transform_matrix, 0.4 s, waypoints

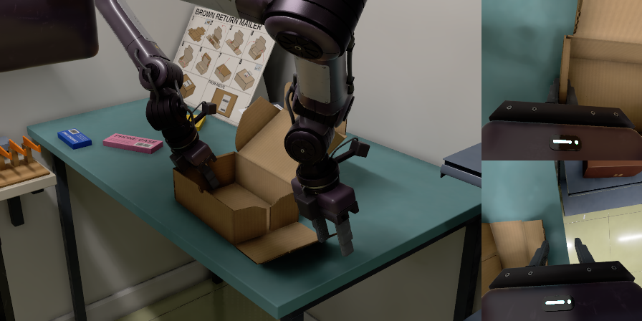R 438 -294 64, 26 -4 -96, 0 -100 4, 51. L 434 110 23, 47 0 -88, 0 -100 0, 9. Base. Camera -220 -1006 635, 50 77 -40, 83 -56 -2
right matrix: 0.966 -0.005 0.260 0.438 0.007 -0.999 -0.042 -0.294 0.260 0.043 -0.965 0.064; gripper: 0.051
left matrix: 0.880 -0.001 0.474 0.434 -0.002 -1.000 0.003 0.110 0.474 -0.003 -0.880 0.023; gripper: 0.009
base: 0.000 0.000 0.000

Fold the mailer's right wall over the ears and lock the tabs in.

right matrix: 0.967 0.001 0.255 0.438 0.009 -1.000 -0.030 -0.319 0.255 0.031 -0.966 0.025; gripper: 0.052
left matrix: 0.868 0.000 0.497 0.437 -0.001 -1.000 0.003 0.112 0.497 -0.003 -0.868 0.013
